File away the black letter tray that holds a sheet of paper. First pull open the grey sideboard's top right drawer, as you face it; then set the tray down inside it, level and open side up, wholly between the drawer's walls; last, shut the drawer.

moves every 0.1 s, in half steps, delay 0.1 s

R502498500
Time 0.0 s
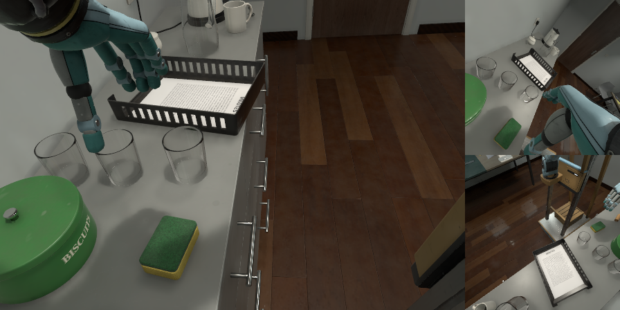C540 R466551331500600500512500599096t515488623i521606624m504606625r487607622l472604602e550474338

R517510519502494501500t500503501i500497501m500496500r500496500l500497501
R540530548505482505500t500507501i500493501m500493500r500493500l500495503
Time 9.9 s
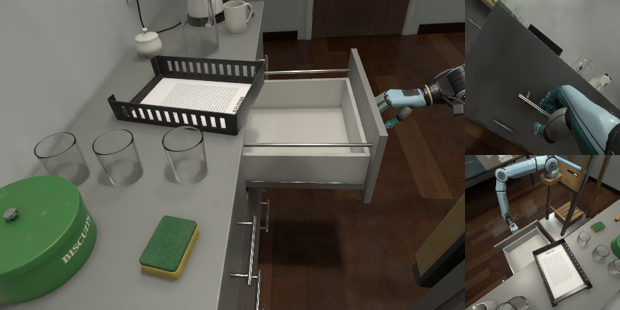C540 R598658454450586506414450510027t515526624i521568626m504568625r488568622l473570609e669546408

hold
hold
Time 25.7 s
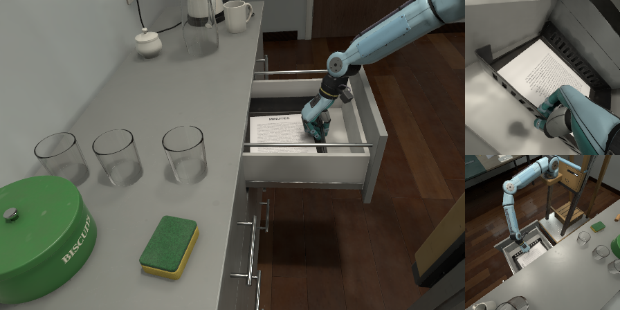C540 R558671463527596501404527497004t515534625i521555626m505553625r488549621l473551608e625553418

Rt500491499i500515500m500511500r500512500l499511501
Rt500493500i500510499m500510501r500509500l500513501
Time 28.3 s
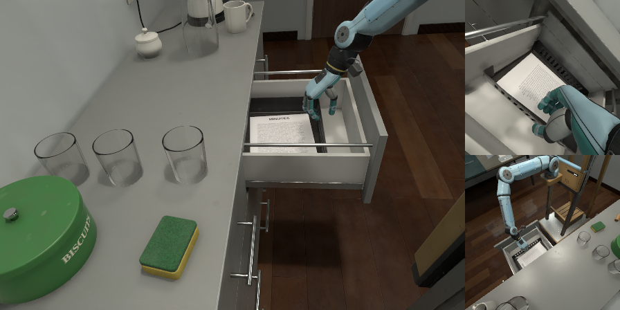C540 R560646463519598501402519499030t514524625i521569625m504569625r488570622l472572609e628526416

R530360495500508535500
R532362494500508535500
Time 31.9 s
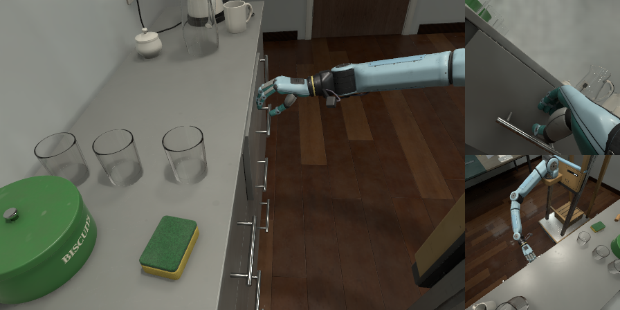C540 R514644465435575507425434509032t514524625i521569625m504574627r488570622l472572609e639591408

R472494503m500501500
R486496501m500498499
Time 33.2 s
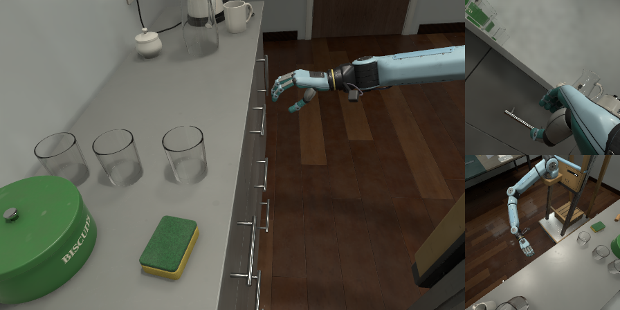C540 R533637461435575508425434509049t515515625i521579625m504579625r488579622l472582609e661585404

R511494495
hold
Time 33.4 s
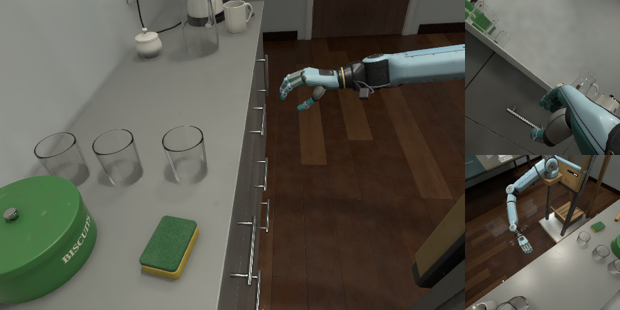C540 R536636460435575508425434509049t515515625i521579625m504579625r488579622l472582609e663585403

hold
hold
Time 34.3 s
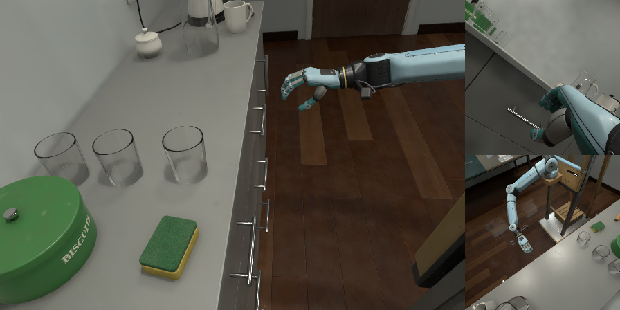C540 R536636460435575508425434509049t515515625i521579625m504579625r488579622l472582609e663585403

done
